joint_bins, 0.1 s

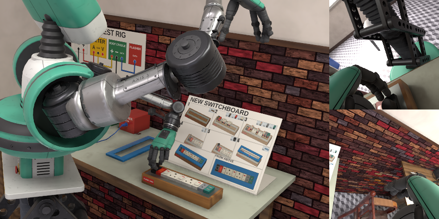R joints 122 37 -70 86 -97 105 -133, 475 -147 606, 0 0 -100, 100 0 0, 96, tips 15 -12 123, 21 106 124, 4 106 125, -13 107 122, -28 104 102. L joints 68 46 -87 74 112 -88 -118, 419 231 71, 0 0 -100, 78 63 -1, 30, tips 14 -24 124, 23 -69 125, 7 -70 126, -10 -40 66, -21 -39 60. Torso joints 356. Base. Camera -129 -1068 744, 38 87 -31, 92 -38 6

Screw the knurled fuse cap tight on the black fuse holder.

128 128 128 128 128 128 128 255 128 128 128 128 128 128 128 128 128 128 128 128 128 128 128 121 142 133 143 131 153 159 80 128 128 128 128 128 128 128 128 128 128 128 128 128 128 128 128 128 128 128
